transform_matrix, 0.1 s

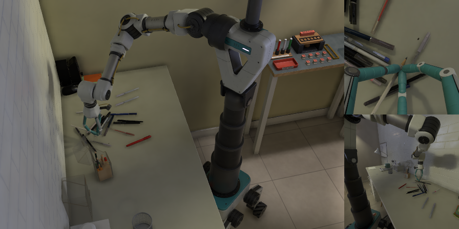R 410 -529 51, 0 0 -100, 94 33 0, 2, tips 0 -10 199, 7 4 198, -3 3 198. Base. Camera 1171 600 1554, -53 -44 -72, -64 76 0
matrix: -0.328 0.945 -0.005 0.410 0.945 0.328 0.001 -0.529 0.003 -0.004 -1.000 0.051; gripper: 0.002; thumb: 0.000 -0.010 0.199; index: 0.007 0.004 0.198; middle: -0.003 0.003 0.198
base: 0.000 0.000 0.000

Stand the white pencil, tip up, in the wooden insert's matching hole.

matrix: -0.328 0.945 -0.007 0.410 0.945 0.328 0.004 -0.528 0.005 -0.005 -1.000 0.076; gripper: 0.000; thumb: 0.000 -0.005 0.197; index: 0.003 0.002 0.196; middle: 0.003 -0.002 0.195
